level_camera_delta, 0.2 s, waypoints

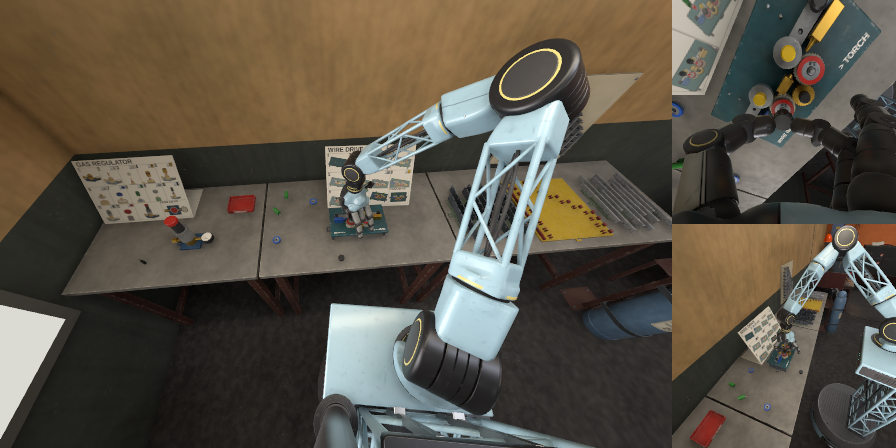R 69 797 585, 0 100 0, 58 0 -81, 18, tips 0 -23 159, 30 95 176, 0 18 160, -30 95 176. Base. Camera 1769, 0 83 56, 100 0 0

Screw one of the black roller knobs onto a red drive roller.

R499504500501500502485t500510495i500500500m500486493r500500500 B500500500
